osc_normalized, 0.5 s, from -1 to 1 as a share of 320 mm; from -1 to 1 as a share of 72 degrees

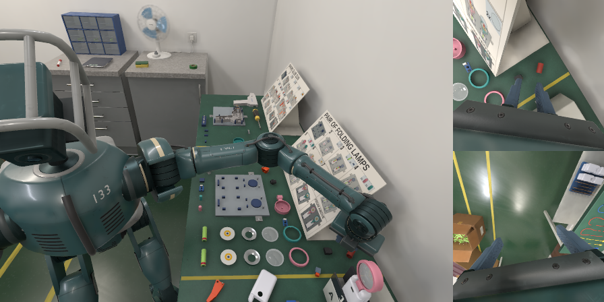R 467 -390 287, 25 -2 -97, 9 100 0, 110. L 440 606 94, -14 31 -94, 96 26 -5, 29. Base. Camera 567 99 695, -66 43 -61, 52 85 4

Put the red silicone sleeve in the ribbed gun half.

[0.000, 0.000, 0.000, 0.000, 0.000, 0.000, -1.00, 0.063, 0.088, 0.009, 0.000, 0.000, 0.000, 0.48, 0.000, 0.000, 0.000]
